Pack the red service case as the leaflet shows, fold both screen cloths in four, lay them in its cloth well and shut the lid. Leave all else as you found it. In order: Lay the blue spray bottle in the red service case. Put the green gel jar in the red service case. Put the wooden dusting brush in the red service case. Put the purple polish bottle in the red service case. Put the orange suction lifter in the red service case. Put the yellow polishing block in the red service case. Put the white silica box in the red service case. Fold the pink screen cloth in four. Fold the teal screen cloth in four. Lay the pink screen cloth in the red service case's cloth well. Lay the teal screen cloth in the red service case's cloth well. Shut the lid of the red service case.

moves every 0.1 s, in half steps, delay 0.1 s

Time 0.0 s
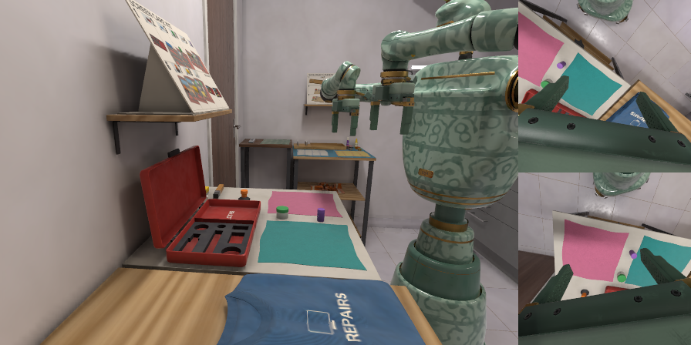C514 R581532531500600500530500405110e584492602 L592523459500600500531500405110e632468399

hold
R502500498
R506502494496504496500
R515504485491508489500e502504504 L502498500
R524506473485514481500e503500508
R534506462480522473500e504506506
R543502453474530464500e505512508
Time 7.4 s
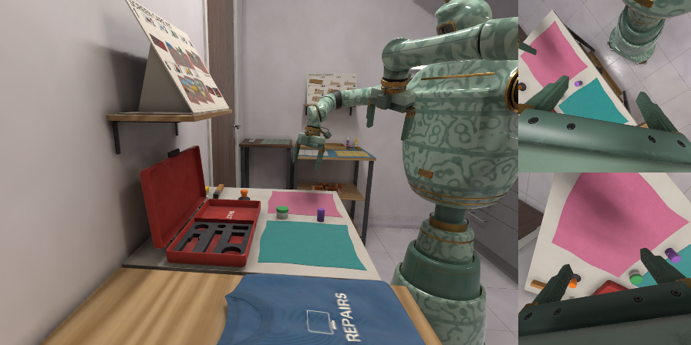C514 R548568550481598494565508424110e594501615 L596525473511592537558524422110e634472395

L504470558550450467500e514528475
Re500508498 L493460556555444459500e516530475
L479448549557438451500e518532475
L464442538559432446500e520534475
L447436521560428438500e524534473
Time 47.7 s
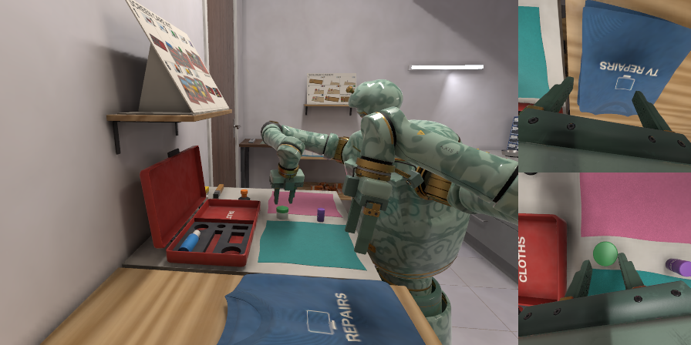C514 R522592500495594534599500515043e514534554 L546569382481598494486491401096e611541344

R502516506
R502528510500502500500
R500538512
R500538512
R502530512
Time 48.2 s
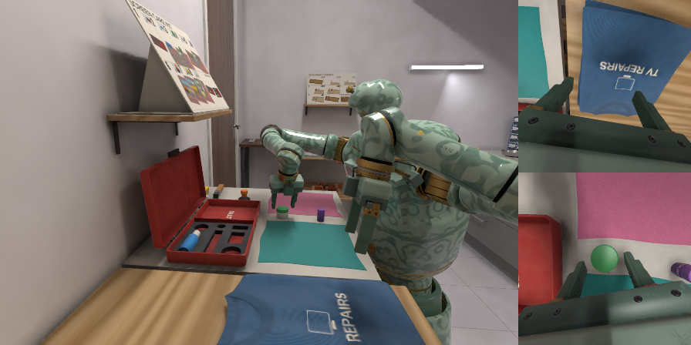C514 R522598502495594534599500515061e513539555 L546569382481598494486491401096e611541344

R502518508
hold
R500500500
hold
hold
R500500500500500500476
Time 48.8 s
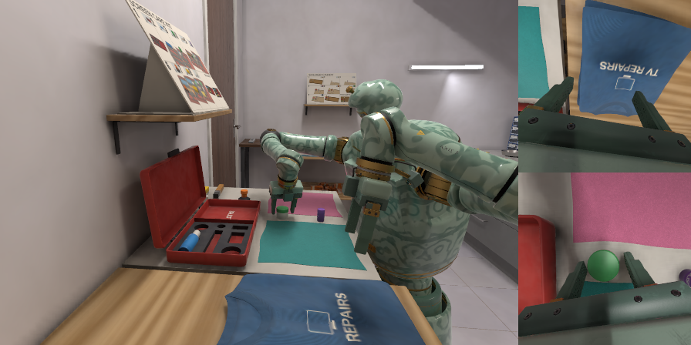C514 R522603504495594534599500514061e513542557 L546569382481598494486491401096e611541344

hold
hold
R502498502
hold
hold
hold
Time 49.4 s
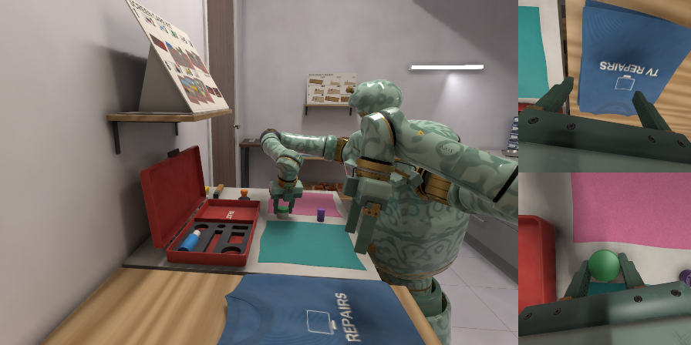C514 R522603504495594534599500514045e513542557 L546569382481598494486491401096e611541345

R500478500
R498456498500498500500
R488440492500492500500
R471436485500484498500e504470496
R441454472498470498500e500490488
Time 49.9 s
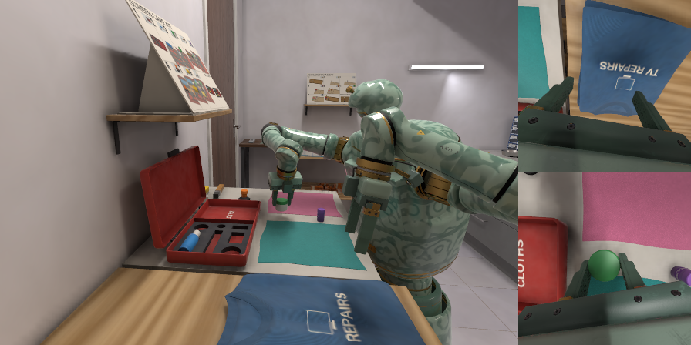C514 R521594503494594533598500517045e514536557 L546569382481598494486491401096e611541344

R412478457496454498500e493510480
R396490448496444498500e489526472
R388492444494440498500e489538470
R386490445496438500500e488554462
R388492444498438504500e488566450
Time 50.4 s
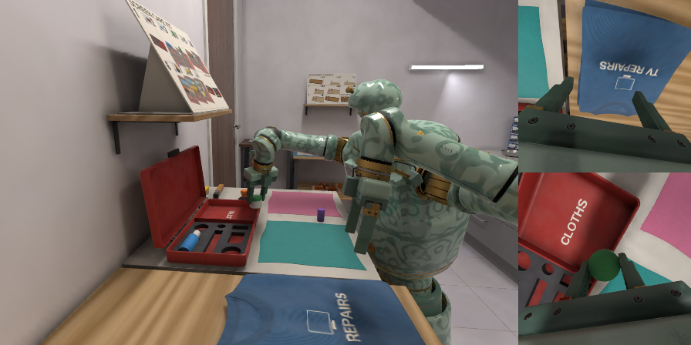C514 R494587490483596524579498562045e512539550 L546569382481598494486491401096e611541345

R386494443498438504500e492558446
R384492443500436506500e497554436
R388488444500438508500
R398494448502444510500
R418514459502456508500
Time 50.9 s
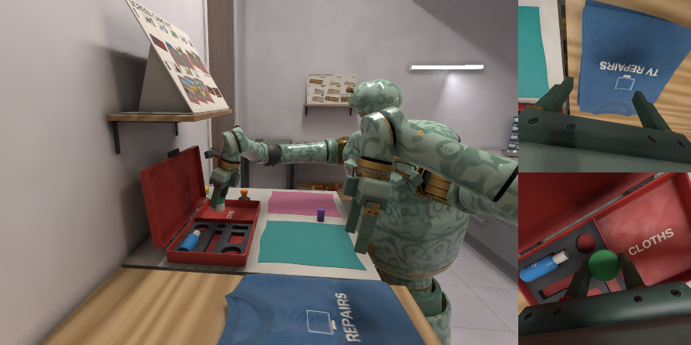C514 R463584475471595510531500595045e511554533 L546569382481598494486491401096e611541345

R443528472500468506500
R469536487500482506500
R490538496
R500526498500498502500
hold
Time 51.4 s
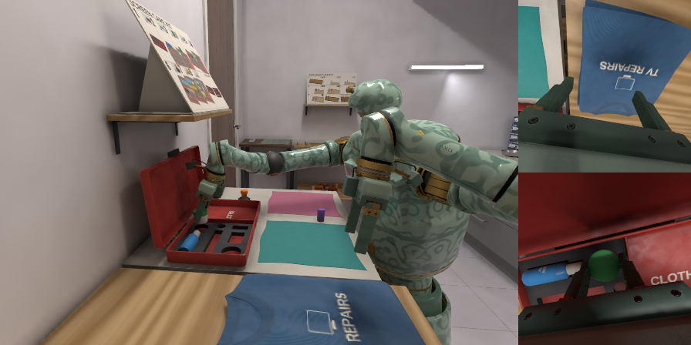C514 R452593470466594504511499599045e513561523 L546569382481598494486491401096e611541345

R502500500
hold
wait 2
R502508504498500498500
R502518506496500498500
R502518504496500498500
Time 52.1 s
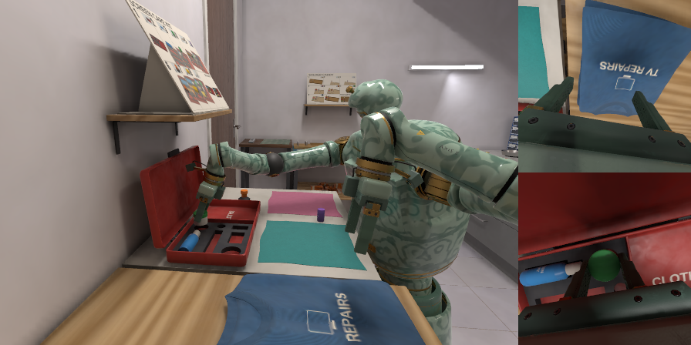C514 R453594470467594504511500599045e513562524 L546569382481598494486491401096e611541344

R502514502
R502514500
R502514500
R502514500
R500512500
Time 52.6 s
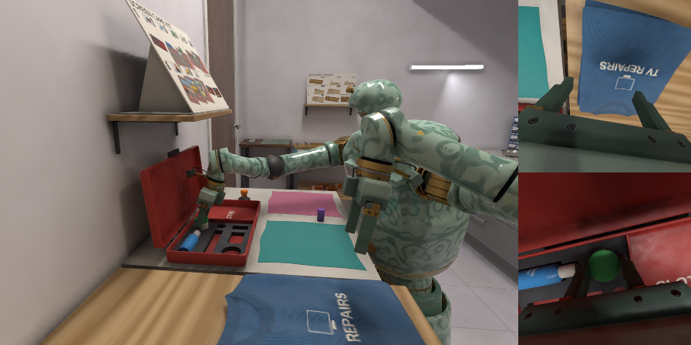C514 R453599470467595502511502599045e513565525 L546569382481598494486491401096e611541344

R500506500
R502502500
hold
hold
R500498500
hold
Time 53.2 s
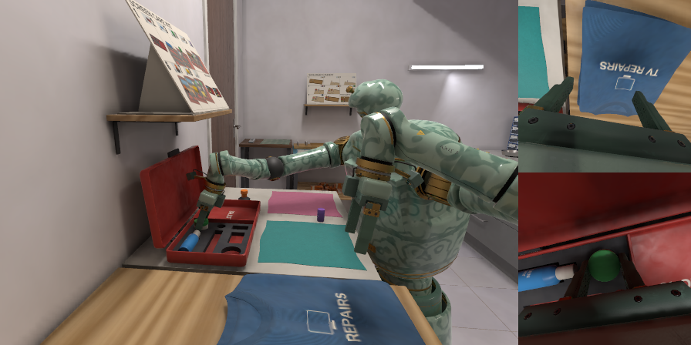C514 R453601470467594502511501599045e514566525 L546569382481598494486491401096e611541344

hold
hold
R502498502500500500510
hold
hold
hold
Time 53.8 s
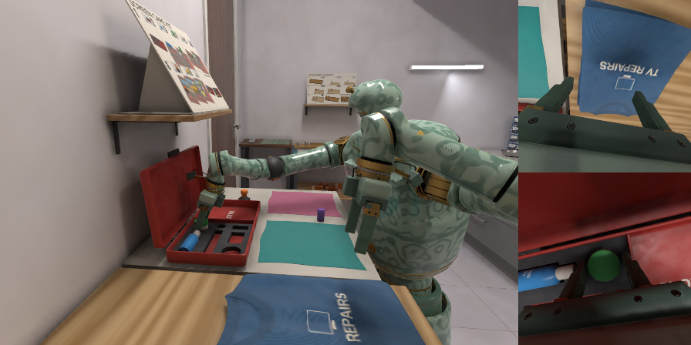C514 R453601470467594502511502599055e513566525 L546569382481598494486491401096e611541344

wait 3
R504484500
R510464502500502500500
R521448515494514500500
R533442533488530498500
R544454550484548499500
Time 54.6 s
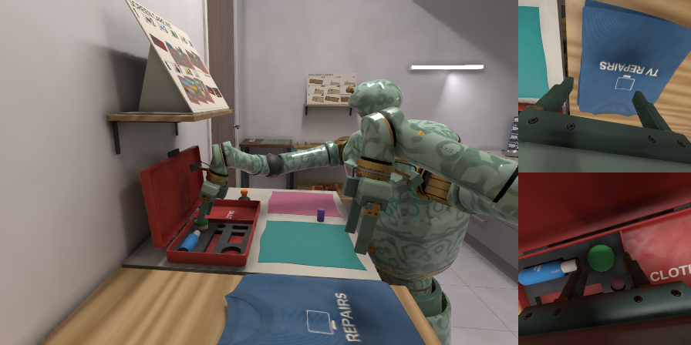C514 R456592472468595502519505598055e513564527 L546569382481598494486491401096e611541344

R551468562480560497500
R553478566478564497500
R553480568478566495500
R555480568478566495500
R557480570478566495500
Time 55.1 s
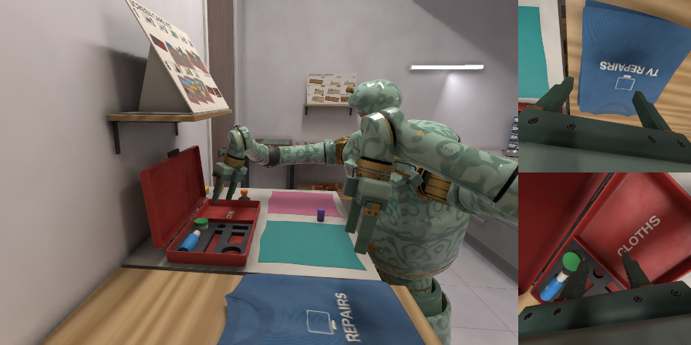C514 R469584489470595500569521570055e512559549 L546569382481598494486491401096e611541344

R555480570478566493500
R555480568478568493500
R555480568480568493500
R555478570482568493500
R555478568482568493500
